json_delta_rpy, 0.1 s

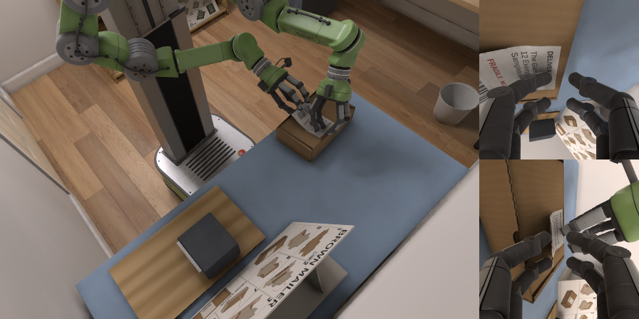R 494 97 104, 92 1 -40, 40 0 92, 17, tips 19 -17 147, 18 17 147, -18 17 147, -18 -17 147. L 599 85 92, 23 -50 -84, 97 11 20, 19, tips 18 18 146, 18 -17 146, -18 -18 147, -18 18 147. Base. Camera 893 -481 939, -41 32 -85, 72 69 -9

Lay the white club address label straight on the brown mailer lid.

{"right": {"position": {"x": -0.8, "y": 0.1, "z": 0.0}}, "left": {"grip": 0.26}}
